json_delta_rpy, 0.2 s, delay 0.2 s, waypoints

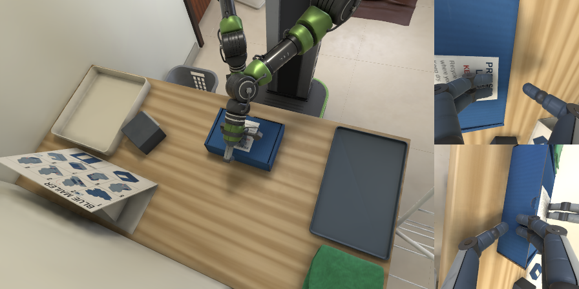R 411 -51 41, 73 33 -60, 55 25 80, 12, tips 0 -5 142, 12 24 146, -12 23 146. L 591 -4 78, 22 0 -98, 98 1 22, 45, tips 0 33 130, 12 -29 130, -12 -29 129. Base. Camera 850 205 884, -30 -31 -90, -38 90 -19

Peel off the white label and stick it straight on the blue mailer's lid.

{"right": {"position": {"x": 1.8, "y": 0.0, "z": -0.8}, "rotation": {"roll": 0.0, "pitch": 0.0, "yaw": -0.1}, "grip": 0.10, "thumb": {"thumb_x": 0.0, "thumb_y": -0.5, "thumb_z": 0.0}, "index": {"index_x": 0.0, "index_y": 0.4, "index_z": -0.3}, "middle": {"middle_x": 0.0, "middle_y": 3.3, "middle_z": 1.1}}, "left": {"position": {"x": -42.7, "y": 0.5, "z": -5.4}, "rotation": {"roll": 0.1, "pitch": -0.1, "yaw": 0.0}, "grip": 0.39, "thumb": {"thumb_x": 0.0, "thumb_y": 0.0, "thumb_z": -0.1}, "index": {"index_x": 0.0, "index_y": -3.0, "index_z": 2.0}, "middle": {"middle_x": 0.0, "middle_y": -4.5, "middle_z": 1.8}}, "base": {"forward": -0.2, "left": 0.0, "turn_left": 0.0}}
